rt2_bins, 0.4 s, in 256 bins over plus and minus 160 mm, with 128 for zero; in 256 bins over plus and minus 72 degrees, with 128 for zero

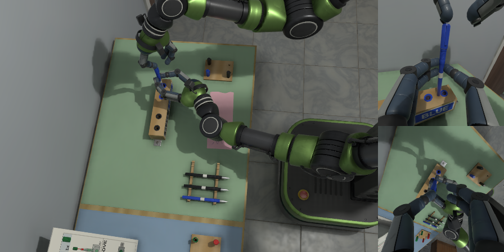R 714 -69 212, 1 0 -100, -76 -65 0, 20, tips 0 -18 145, 12 19 147, -12 18 146. L 724 -55 123, 94 -34 0, -34 -94 -2, 4, tips 0 12 145, 12 -9 147, -12 -9 146. Base. Camera 481 443 1145, 12 -32 -94, -99 -12 -9

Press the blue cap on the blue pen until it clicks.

0 128 128 127 128 128 128 210 128 127 129 128 128 128 128 128 128 128 128 128 128 128 128 255 128 128 128 128 128 128 128 128 128 128 128 128
